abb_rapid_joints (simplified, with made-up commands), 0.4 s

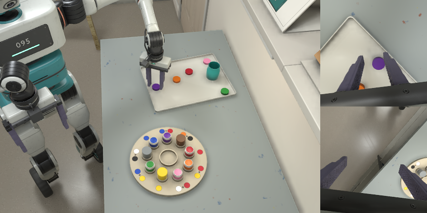R joints 115 25 -95 87 -67 97 -118, 466 -100 314, 0 0 -100, 0 100 0, 128. L joints 96 95 -112 119 -98 75 -34, 320 444 63, 2 -1 -100, -85 -52 -1, 48. Torso joints 381. Camera 1108 -157 1123, -49 39 -78, 62 79 1
T_ROB_R: MoveAbsJ [115.2,25.1,-94.7,86.9,-67.5,97.2,-117.6], v10, fine, tool0;
T_ROB_R: g_MoveTo 128.0;
T_ROB_L: MoveAbsJ [96.3,94.8,-112.5,118.5,-98.1,74.7,-33.6], v10, fine, tool0;
T_ROB_L: g_MoveTo 47.7;
Set_torso [380.6];

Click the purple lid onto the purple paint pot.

T_ROB_R: MoveAbsJ [115.2,25.1,-94.7,87.1,-67.5,97.1,-117.5], v10, fine, tool0;
T_ROB_L: MoveAbsJ [96.8,97.9,-119.5,117.1,-101.7,70.5,-39.0], v150, fine, tool0;
